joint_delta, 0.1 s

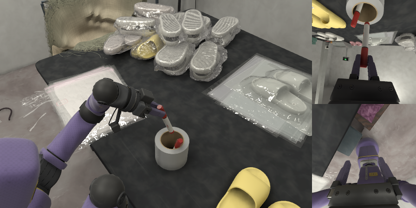R joints 142 6 -78 67 -64 115 -110, 394 15 135, 0 0 -100, 0 -100 0, 68. L joints 145 56 -66 91 -115 110 -139, 454 315 238, 73 32 -61, -39 92 2, 17. Torso joints 51. Camera 518 -190 744, -11 72 -69, 99 13 -1

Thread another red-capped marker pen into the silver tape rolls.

L465524491546501489519483
